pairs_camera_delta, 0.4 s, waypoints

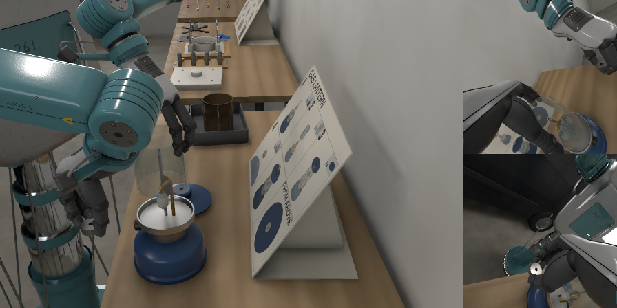R -195 95 631, 1 87 49, -74 -32 59, 19, tips 15 29 124, 24 63 125, 7 62 125. L -119 -23 751, 2 87 50, -82 -27 50, 86, tips 15 9 124, 21 -92 125, 4 -91 125. Base. Camera 608, -2 -87 -49

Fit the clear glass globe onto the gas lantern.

R: position x=+0 y=+0 z=-1 grip=-15 thumb thumb_x=+4 thumb_y=+14 thumb_z=-4 index index_x=-2 index_y=-10 index_z=-3 middle middle_x=+0 middle_y=-4 middle_z=-2 | L: position x=+2 y=+41 z=+23 rotation rx=-0.1 ry=+0.0 rz=-0.1 grip=-15 thumb thumb_x=+0 thumb_y=-17 thumb_z=+3 index index_x=-1 index_y=+13 index_z=+0 middle middle_x=+1 middle_y=+8 middle_z=-1 | base forward=+0 left=+0 turn_left=+0.0
